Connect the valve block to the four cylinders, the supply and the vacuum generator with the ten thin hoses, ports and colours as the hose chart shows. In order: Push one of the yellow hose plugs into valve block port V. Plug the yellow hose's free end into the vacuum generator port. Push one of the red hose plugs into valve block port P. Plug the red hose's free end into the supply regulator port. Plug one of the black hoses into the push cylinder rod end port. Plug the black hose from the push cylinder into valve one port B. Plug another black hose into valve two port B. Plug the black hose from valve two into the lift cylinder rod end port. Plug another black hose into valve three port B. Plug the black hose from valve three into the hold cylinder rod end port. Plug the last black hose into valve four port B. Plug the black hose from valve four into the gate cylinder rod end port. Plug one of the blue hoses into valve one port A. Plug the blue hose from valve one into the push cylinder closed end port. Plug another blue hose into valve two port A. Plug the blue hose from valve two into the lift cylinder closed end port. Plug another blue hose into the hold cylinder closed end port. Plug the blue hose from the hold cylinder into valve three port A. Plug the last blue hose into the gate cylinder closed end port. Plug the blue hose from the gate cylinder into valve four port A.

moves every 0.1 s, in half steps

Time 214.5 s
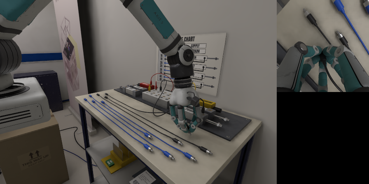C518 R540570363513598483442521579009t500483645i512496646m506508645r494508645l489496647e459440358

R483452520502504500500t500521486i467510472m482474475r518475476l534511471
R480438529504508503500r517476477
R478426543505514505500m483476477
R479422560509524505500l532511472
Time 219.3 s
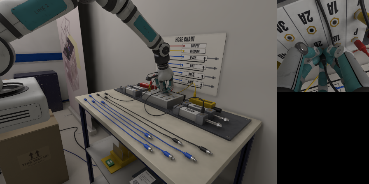C518 R539563455519594528551466579006t500485644i512497646m506507645r495507644l490497646e456451387

hold
hold
R498516500
R498508500
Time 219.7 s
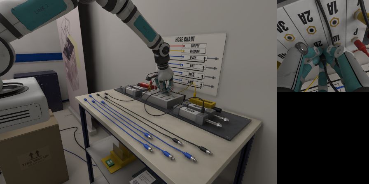C518 R539563455519594528551466579006t500485644i512497646m506507645r495507644l490497646e456451387

R498502500
R498498498
R498496498
hold
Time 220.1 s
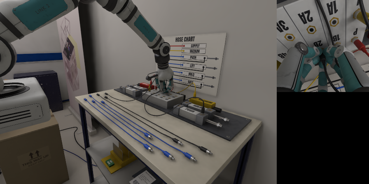C518 R539563455519594527551467579006t500484644i512497646m506507645r495507644l490496646e456451387

hold
hold
hold
hold
R498502500502500498500
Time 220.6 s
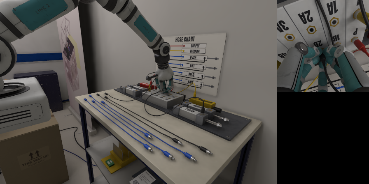C518 R539563455519594528551467579006t500484644i512497646m506507645r495507644l490496646e456450387

R498508498
R498512498
R498516500
hold
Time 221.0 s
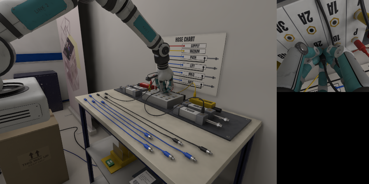C518 R539563455520594528551465579006t500485644i512497646m506507645r495507644l490497646e456450387

hold
R498510500
R498504498t500519488i469509475l532510474
R498502498t500513492i477507483m487483484r512484485l523508482
R498500500t500503498i494501494m498498495r502499496l505502494
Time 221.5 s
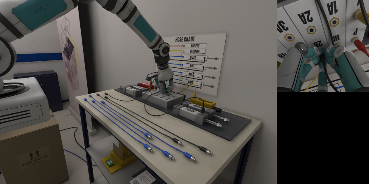C518 R539563455519594528551466579006t500484644i512497646m506507645r495507644l489496646e456450387

R498498500t500495502i507497500m506509501r494510502l492497500
R500496500t500494503i509496501m507511502r493511503l490497501
Rt500494503i510496502m507510503r493509503l490496502
R498498498t500495502i508497502m504505502r497504501l495498501
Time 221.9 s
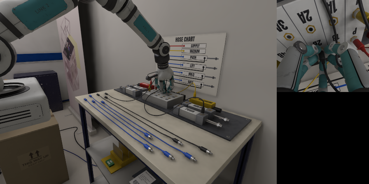C518 R539562455519594528551466579025t500480646i519493646m512517646r488517646l480494646e455450387

Rm501501500
Rt500496502i503499501
Rt500496502
R499494496i501500501
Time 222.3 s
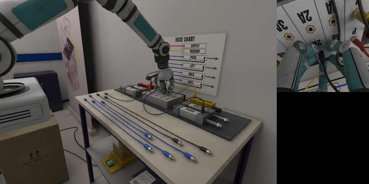C518 R539562455519594528551466579027t500479646i523492647m513518646r487518646l479493647e455450386

R499470496i500500501
R498442498t500497501i499501500
R498412498500504500500t500501499i498501499
R492396501498512502500t500503499i498502499
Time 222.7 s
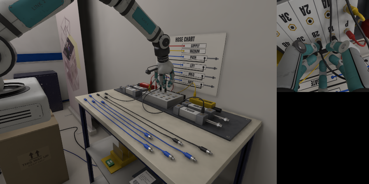C518 R539551455520594528552466579029t500475648i523492647m513518646r487518646l479493647e452445384

R469396508495524505500i498501499
R441412518491538509500
R411452526488548510500
R392490533490554513500i499500500
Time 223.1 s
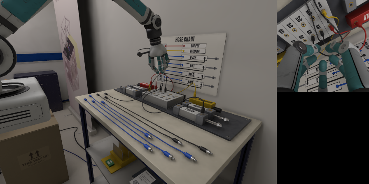C518 R529533457521596519569472567027t500478647i521493646m513518646r487518646l479493647e442437384

R386512534492560515500
R386520532491564519500
R386524532493568521500
R388522533497570522500
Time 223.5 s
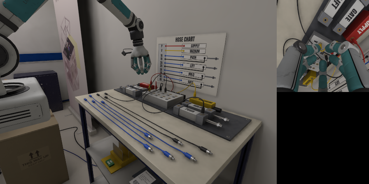C518 R501537466513599502596487523027t500478647i521493647m513518646r487518646l479493647e434436390

R388520533499570522500
R389520531503568523500
R387522530505566521500
R387522530507566519500
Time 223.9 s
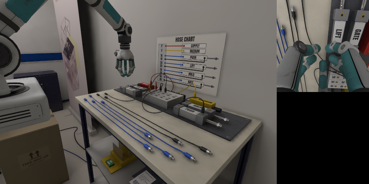C518 R475542474497600501596503472027t500478647i521493647m513518646r487518646l479493647e428436394

R389524531510562518500
R393530527510554516500
R410542524510546514500
R429554518509538509500
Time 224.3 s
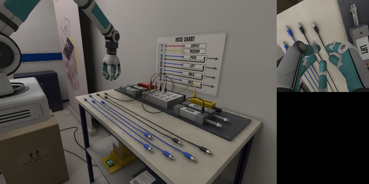C518 R452550481489599510575515435027t500478647i521493647m513518646r487518646l479493647e422434395

R456562510507528507500
R479562503505518505500
R494554499504510503500
R498538498
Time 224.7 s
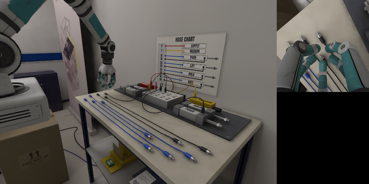C518 R446562483487598515564520425027t500478647i521493647m513518646r487518646l479493647e422438400

R501518496
hold
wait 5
R501498496
hold
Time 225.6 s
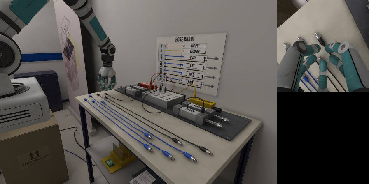C518 R446566482487598516563520425027t500478647i521493647m513518646r487518646l479493647e422439401

hold
R498498500
R493506507
R488516516500502500500
